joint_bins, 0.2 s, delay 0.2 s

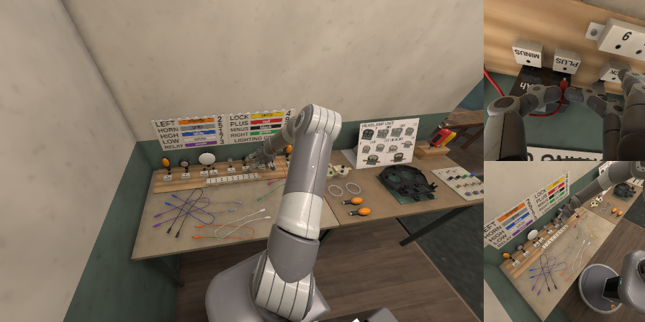R joints 46 52 20 95 -30 10 -98, 693 -325 87, 48 -10 -87, 11 99 -6, 3, tips 0 -16 160, 30 94 176, 0 10 162, -30 94 176. Torso joints 869. Base. Camera 14 123 891, 64 -29 -71, -41 -91 0

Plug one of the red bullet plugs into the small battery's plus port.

129 130 128 128 128 126 129 0 128 128 128 128 129 127 128 128 128 128 128 128 128 128 128 128
